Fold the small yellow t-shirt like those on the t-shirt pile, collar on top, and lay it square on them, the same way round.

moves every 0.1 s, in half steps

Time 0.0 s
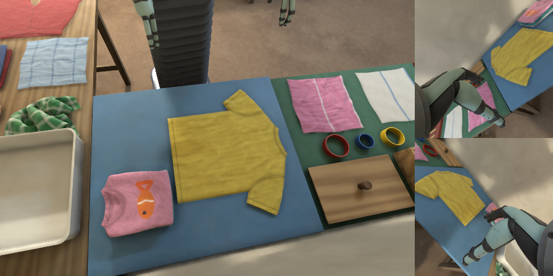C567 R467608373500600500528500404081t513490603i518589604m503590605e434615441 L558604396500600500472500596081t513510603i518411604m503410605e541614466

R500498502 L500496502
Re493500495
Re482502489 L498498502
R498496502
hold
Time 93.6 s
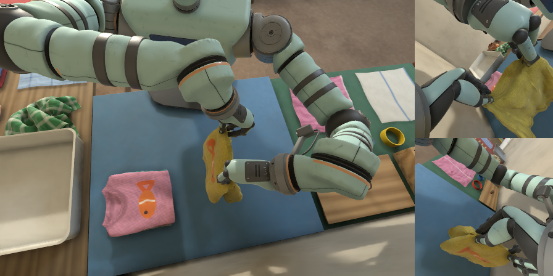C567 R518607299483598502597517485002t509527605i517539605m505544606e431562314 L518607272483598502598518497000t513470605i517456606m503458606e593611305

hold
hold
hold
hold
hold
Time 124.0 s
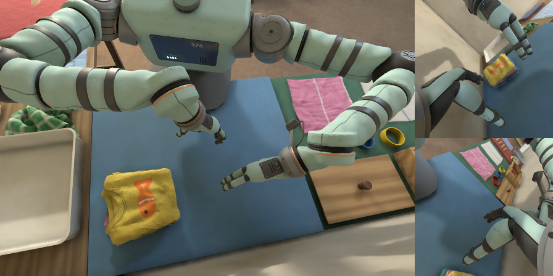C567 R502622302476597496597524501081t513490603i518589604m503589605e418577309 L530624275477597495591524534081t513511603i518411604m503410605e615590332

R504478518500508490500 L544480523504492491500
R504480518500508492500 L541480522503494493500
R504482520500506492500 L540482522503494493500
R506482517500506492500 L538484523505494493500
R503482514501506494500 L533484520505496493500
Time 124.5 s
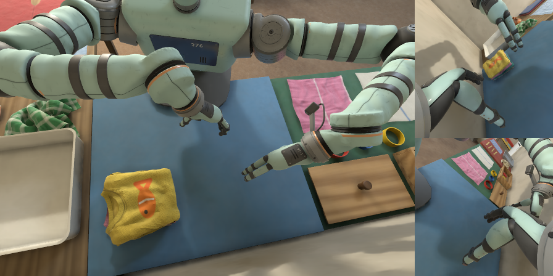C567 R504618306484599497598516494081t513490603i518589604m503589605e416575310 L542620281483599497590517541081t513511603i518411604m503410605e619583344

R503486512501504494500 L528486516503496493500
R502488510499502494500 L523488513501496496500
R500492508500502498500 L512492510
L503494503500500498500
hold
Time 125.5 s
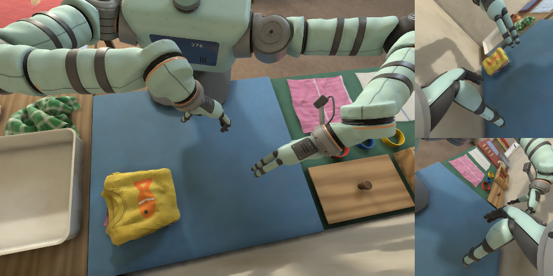C567 R505616307486599498599514492081t513490603i518589604m503589605e415573311 L546618283486599497589514543081t513511603i518411604m503410605e620581349

hold
hold
hold
hold
hold
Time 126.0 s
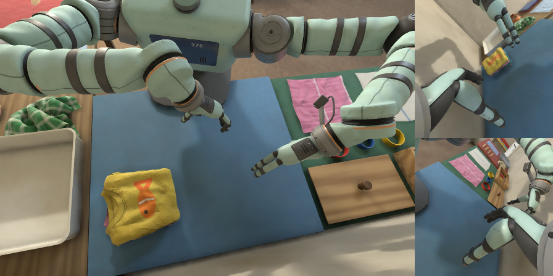C567 R505616307486599498599514492081t513490603i518589604m503589605e415573311 L546618283486599497589514543081t513511603i518411604m503410605e620581349

done
